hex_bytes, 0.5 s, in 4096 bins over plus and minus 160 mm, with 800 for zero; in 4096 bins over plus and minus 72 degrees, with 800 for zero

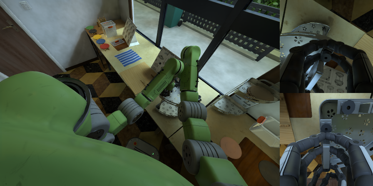R 269 564 440, 0 100 0, 59 0 -81, 0, tips 18 -6 141, 18 3 140, -18 12 146, -18 -13 145. L 170 584 363, 0 100 0, -87 0 49, 0, tips 18 8 142, 18 -3 140, -18 -18 146, -18 17 146. Base. Camera 901, 0 85 53, 100 0 0

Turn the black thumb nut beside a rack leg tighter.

800800800800800800E718006968C78009E39278009DC956800627953800800800800800800FFF8008C38648006F38A580071B89E8008EC8A7800800800
